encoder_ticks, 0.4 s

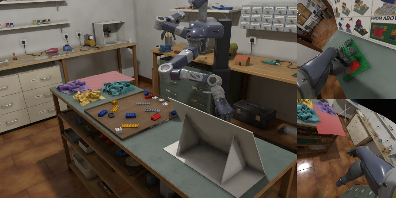R joints 16 112 76 101 -79 -116 -110, 303 -498 311, 0 0 -100, 100 0 0, 96, tips 15 -12 123, 21 106 124, 4 106 125, -13 107 122, -28 104 102. L joints 53 68 95 96 -42 -59 -44, -34 662 48, 1 0 -100, 40 -92 0, 1, tips 15 -39 124, 24 -54 125, 6 -55 125, -10 -40 66, -21 -39 59. Torso joints 614. Base. Camera 171 1853 707, 14 -91 -39, -99 -13 -5
2228,3317,2912,3192,1149,734,795,96,15,-12,123,21,106,124,4,106,125,-13,107,122,-28,104,102,2648,2819,3135,3140,1568,1376,1544,1,15,-39,124,24,-54,125,6,-55,125,-10,-40,66,-21,-39,59,614,0,0,2048

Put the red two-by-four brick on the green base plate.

2224,3318,2907,3197,1146,732,794,96,15,-12,123,21,106,124,4,106,125,-13,107,122,-28,104,102,2649,2800,3156,3118,1589,1403,1541,3,15,-38,125,24,-56,125,6,-56,125,-10,-40,67,-21,-39,59,613,0,0,2048
